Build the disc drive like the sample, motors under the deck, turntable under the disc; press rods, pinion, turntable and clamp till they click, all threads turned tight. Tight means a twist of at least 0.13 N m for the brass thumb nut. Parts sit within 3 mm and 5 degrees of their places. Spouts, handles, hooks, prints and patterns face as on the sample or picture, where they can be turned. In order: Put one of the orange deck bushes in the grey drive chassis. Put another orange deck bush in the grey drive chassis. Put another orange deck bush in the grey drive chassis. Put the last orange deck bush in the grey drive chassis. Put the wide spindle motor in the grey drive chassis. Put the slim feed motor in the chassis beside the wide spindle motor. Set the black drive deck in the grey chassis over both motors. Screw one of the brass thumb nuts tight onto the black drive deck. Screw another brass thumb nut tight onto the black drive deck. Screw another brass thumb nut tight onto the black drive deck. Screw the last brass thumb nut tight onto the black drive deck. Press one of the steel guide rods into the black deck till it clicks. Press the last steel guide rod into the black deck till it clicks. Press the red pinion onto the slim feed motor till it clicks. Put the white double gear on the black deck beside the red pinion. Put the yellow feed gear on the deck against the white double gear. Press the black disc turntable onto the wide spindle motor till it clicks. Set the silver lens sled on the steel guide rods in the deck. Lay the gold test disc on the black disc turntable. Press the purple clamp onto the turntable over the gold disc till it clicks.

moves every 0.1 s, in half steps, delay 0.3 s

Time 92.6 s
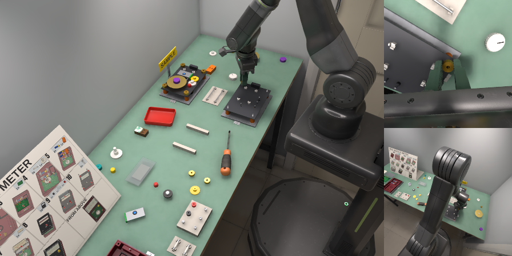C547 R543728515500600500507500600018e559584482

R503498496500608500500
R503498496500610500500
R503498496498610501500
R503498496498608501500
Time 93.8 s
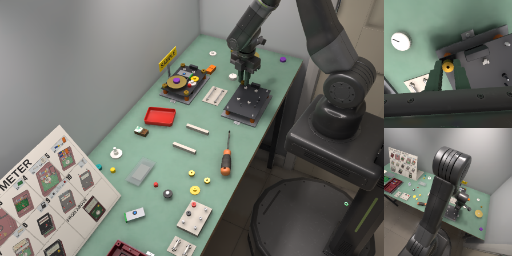C547 R544728515500600500555500417018e559584482

R499498498500602500500
R499498498501564502500
R499498498501522502500
hold
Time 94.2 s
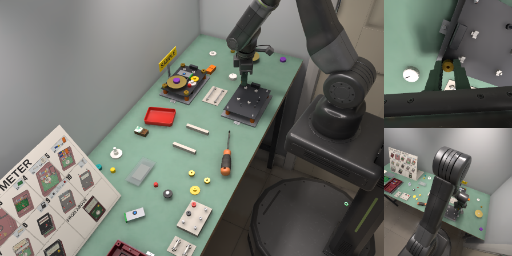C547 R544728515500600500477500403018e559585482

hold
R499498498500494500510
R499498498500482500505
R499498498500446500500
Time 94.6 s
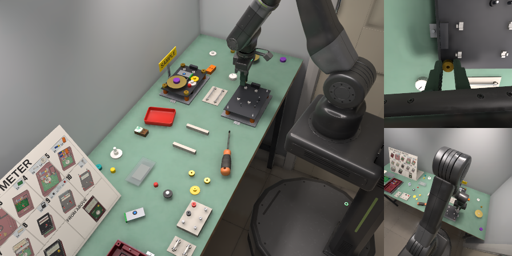C547 R544728515500600500458500409018e559584482

R499498498501408502500
R502498499501392502500
R504498498500392500500
R502500499500392500500
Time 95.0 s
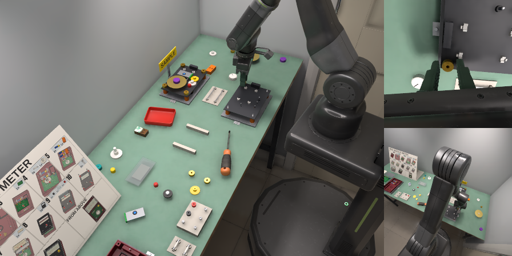C547 R543728515500600500486500401023e559584482

R501500497500390500500
R502498499500390500500
R502498499500392500500
R502498499500392500500
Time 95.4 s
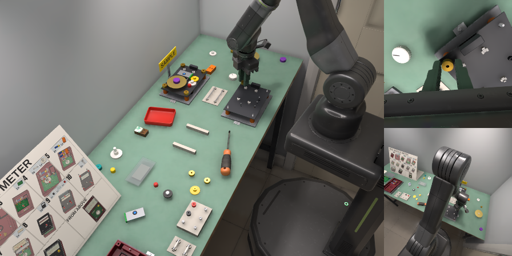C547 R543728515500600500563500423023e559584482

R501500497500390500500
R502500499500390500500
R502498499500392500500
R502498499500392500500
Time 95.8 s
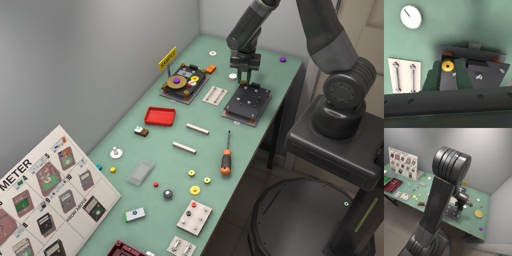C547 R544728515500600500600500495023e559584482

R500498500500390500500
R500500500500390500500
R501500497500392500500
R501498497501392502500
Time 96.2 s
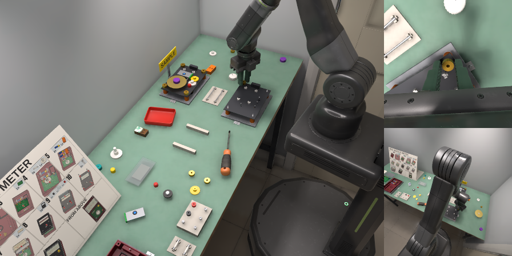C547 R544728515500600500572500570023e560584482

R502498499501392502500
R502498499502392499500
R502500499502390499500
R502498499500390500500
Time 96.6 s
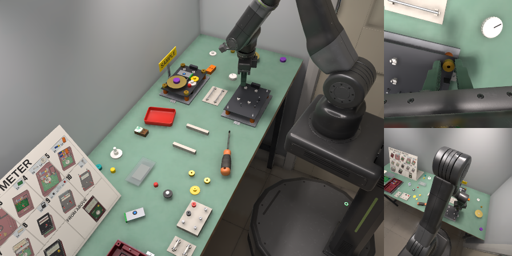C547 R543728515500600500497500600023e560584482

R502498499500392500500
R502498499500392500500
R501500497500390500500
R501500497500390500500
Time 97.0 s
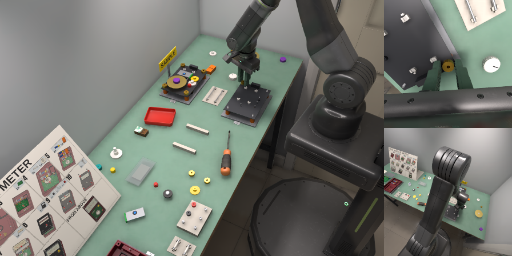C547 R543728515500600500424500565023e559584482

R502498499500392500500
R502498499500392500500
R502498499500400500490
R502500499500442500500
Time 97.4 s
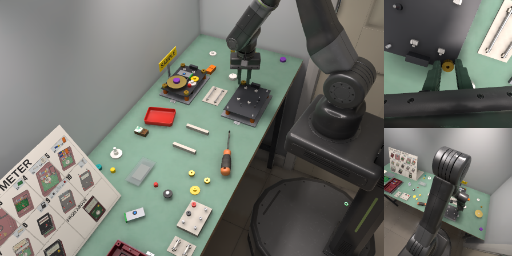C547 R543728515500600500401500488023e559584482

R502500499501494502500
R502498499501550502500
R501498497500590500500
R501498497500606500500
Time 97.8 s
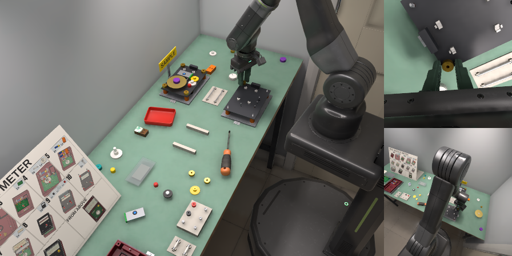C547 R544728515500600500422500438023e559584482

R501498497500610500500
R502498499500610500493
R502498499500608500504
R502498499500608500500
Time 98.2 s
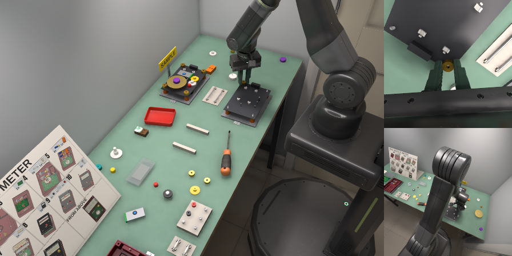C547 R544728515500600500400500499018e559584482

R502498499500610500500
R502498499500610500500
R501498497500610500500
R501498497500610500500
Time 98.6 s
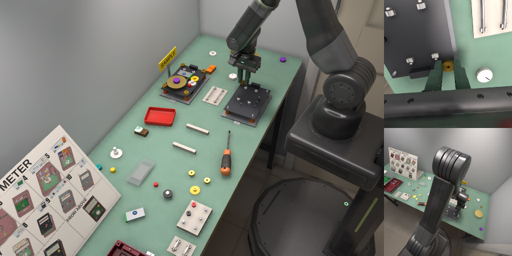C547 R543728515500600500432500573018e559585482

R501498497500608500500
R503498496500608500500
R503498496500610500500
R503498496500610500500
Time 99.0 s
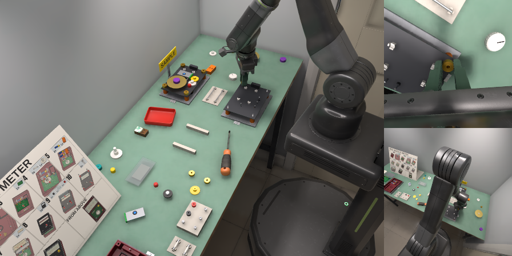C547 R543728515500600500508500600018e559585482

R503498496500608500500
R503498496500608500500
R501498497500610500500
R501498497500610500500
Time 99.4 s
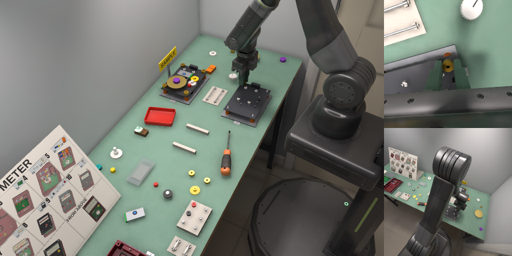C547 R543728515500600500579500562018e559585482

R501498497500610500500
R501498497500608500500
R501498497500608500500
R501498497500610500500
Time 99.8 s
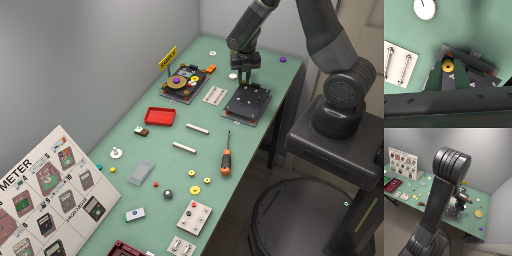C547 R544728515500600500599500483018e559585482

R501498497500610500500
R501498497500608500500
R501498497500608500500
R501498497500610500500
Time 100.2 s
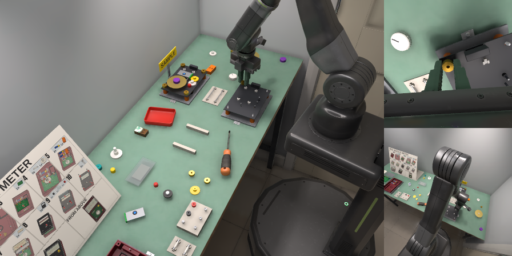C547 R544728515500600500554500416018e559585482

R501498497500602500500
R501498497500564500500
hold
hold
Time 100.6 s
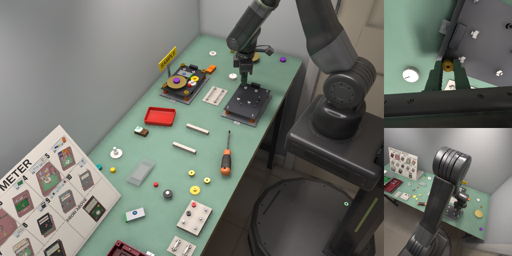C547 R544728515500600500476500403018e559585482

hold
R501498497500494500510
R501498497500482500505
R501498497500446500500
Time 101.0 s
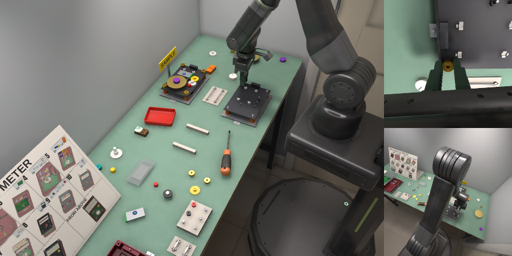C547 R544728515500600500458500409018e559585482

R499498498501410502500
R500498500501394502500
R502498499500392500500
R502498499500392500500
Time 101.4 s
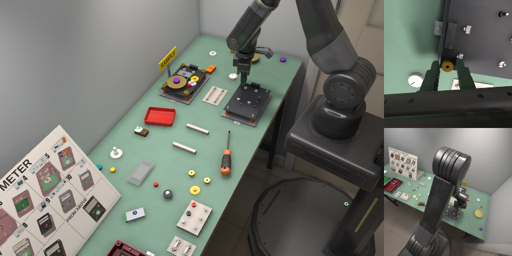C547 R543728515500600500496500400023e559584482

R502500499500390500500
R502500499500390500500
R502498499500392500500
R502498499500392500500
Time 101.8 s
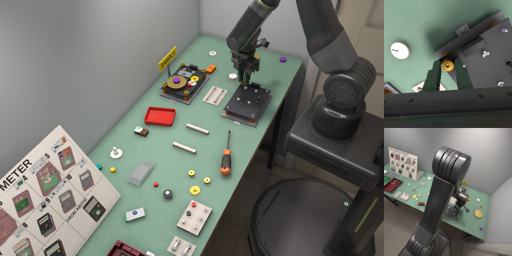C547 R543728515500600500571500430023e559584482

R502498499500390500500
R501500497500390500500
R501500497500392500500
R502498499500392500500
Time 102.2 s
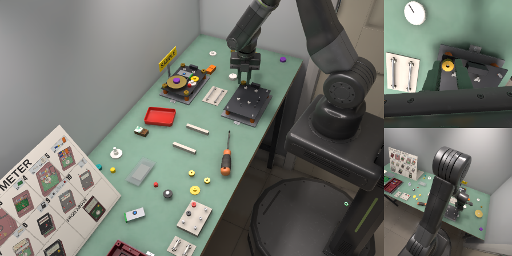C547 R544728515500600500600500505023e559584482

R502498499500392500500
R502498499500390500500
R502500499500390500500
R500500500500392500500
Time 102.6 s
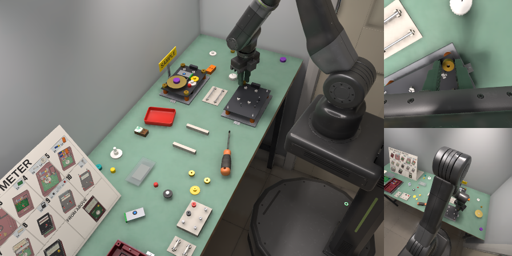C547 R544728515500600500565500576023e559584482

R500498500501392502500
R501498497501390502500
R503498496500390500500
R502500499502392499500
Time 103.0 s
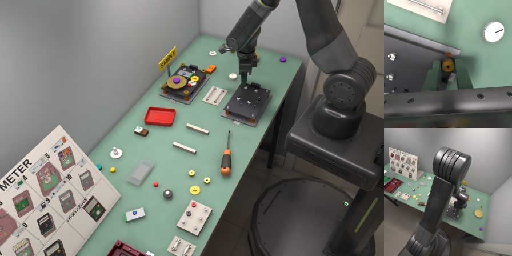C547 R543728515500600500487500599023e559585482

R500500500500392500500
R502498499500390500500
R502498499500390500500
R502498499500392500500
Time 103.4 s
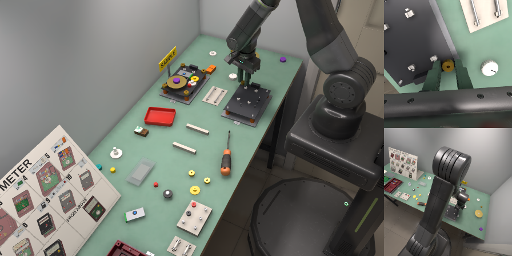C547 R543728515500600500418500558023e559585482

R502498499501392502500
R502498499501392502500
R501500497500400500490
R501500497500442500500
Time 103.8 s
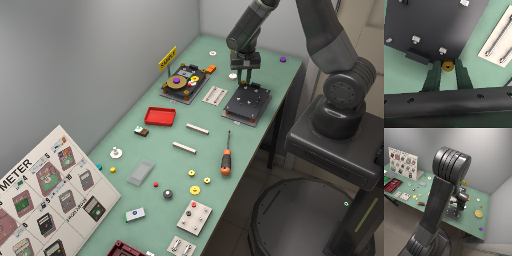C547 R543728515500600500402500479023e559584482

R502498499500494500500
R502498499500550500500
R502500499500590500500
R501500497500606500500
